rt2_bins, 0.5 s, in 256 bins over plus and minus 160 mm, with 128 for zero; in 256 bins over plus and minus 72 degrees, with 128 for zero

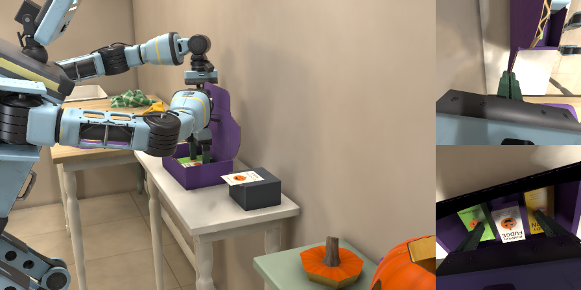R 590 -50 46, 0 4 -100, 0 -100 -4, 108. L 670 128 191, -3 -9 -100, -98 21 1, 2. Base. Camera 88 -1473 584, 35 88 -30, 93 -38 -2

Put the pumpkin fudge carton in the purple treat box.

0 119 111 204 129 127 131 34 128 128 128 128 128 128 255 128 128 128
